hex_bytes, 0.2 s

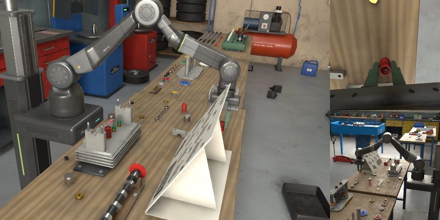R 254 515 1087, 0 100 0, 96 0 -28, 24. Base. Camera 1400, 2 40 92, 100 -5 0

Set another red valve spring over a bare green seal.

6F163B735800800800FF1800800800
